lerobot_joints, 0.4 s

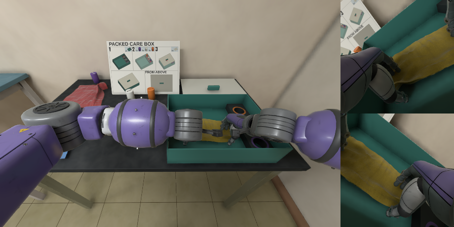R joints 107 69 -93 125 37 -61 71, 510 -233 32, 7 1 -100, 100 0 7, 57, tips 15 9 125, 23 80 127, 3 82 127, -14 85 123. L joints 106 15 -92 108 33 -91 93, 509 -57 32, 7 0 -100, -100 0 -7, 56, tips 15 -10 125, 23 -81 128, 4 -82 127, -14 -83 123. Torso joints 352. Base. Head 0 42. Camera 191 0 438, 74 0 -67, 0 -100 0
{"right_j1.pos": 107.0, "right_j2.pos": 68.5, "right_j3.pos": -92.7, "right_j4.pos": 124.6, "right_j5.pos": 36.6, "right_j6.pos": -60.6, "right_j7.pos": 71.5, "right_grip.pos": 59, "right_thumb_x.pos": 14.8, "right_thumb_y.pos": 9.3, "right_thumb_z.pos": 124.9, "right_index_x.pos": 23.0, "right_index_y.pos": 79.7, "right_index_z.pos": 127.3, "right_middle_x.pos": 3.1, "right_middle_y.pos": 82.1, "right_middle_z.pos": 126.9, "right_ring_x.pos": -14.0, "right_ring_y.pos": 84.6, "right_ring_z.pos": 123.2, "left_j1.pos": 106.4, "left_j2.pos": 15.3, "left_j3.pos": -91.8, "left_j4.pos": 107.7, "left_j5.pos": 33.0, "left_j6.pos": -91.1, "left_j7.pos": 93.0, "left_grip.pos": 59, "left_thumb_x.pos": 15.3, "left_thumb_y.pos": -10.1, "left_thumb_z.pos": 125.2, "left_index_x.pos": 23.0, "left_index_y.pos": -81.0, "left_index_z.pos": 127.7, "left_middle_x.pos": 3.7, "left_middle_y.pos": -81.9, "left_middle_z.pos": 126.7, "left_ring_x.pos": -14.3, "left_ring_y.pos": -83.1, "left_ring_z.pos": 123.2, "t1.pos": 352.3, "forward.pos": 0.0, "left.pos": 0.0, "turn_left.pos": 0.0, "pan.pos": 0.1, "tilt.pos": 42.3}

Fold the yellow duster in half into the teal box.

{"right_j1.pos": 109.9, "right_j2.pos": 70.0, "right_j3.pos": -94.7, "right_j4.pos": 127.7, "right_j5.pos": 42.7, "right_j6.pos": -63.9, "right_j7.pos": 69.8, "right_grip.pos": 75, "right_thumb_x.pos": 14.6, "right_thumb_y.pos": 3.1, "right_thumb_z.pos": 124.5, "right_index_x.pos": 21.0, "right_index_y.pos": 90.7, "right_index_z.pos": 125.3, "right_middle_x.pos": 4.1, "right_middle_y.pos": 90.1, "right_middle_z.pos": 124.9, "right_ring_x.pos": -12.0, "right_ring_y.pos": 90.6, "right_ring_z.pos": 121.2, "left_j1.pos": 106.3, "left_j2.pos": 14.9, "left_j3.pos": -90.8, "left_j4.pos": 110.5, "left_j5.pos": 38.1, "left_j6.pos": -94.3, "left_j7.pos": 93.8, "left_grip.pos": 75, "left_thumb_x.pos": 15.1, "left_thumb_y.pos": -3.7, "left_thumb_z.pos": 124.7, "left_index_x.pos": 21.0, "left_index_y.pos": -90.0, "left_index_z.pos": 124.7, "left_middle_x.pos": 3.7, "left_middle_y.pos": -89.9, "left_middle_z.pos": 124.7, "left_ring_x.pos": -12.3, "left_ring_y.pos": -90.5, "left_ring_z.pos": 121.6, "t1.pos": 353.5, "forward.pos": 0.0, "left.pos": 0.0, "turn_left.pos": 0.0, "pan.pos": 0.1, "tilt.pos": 42.2}
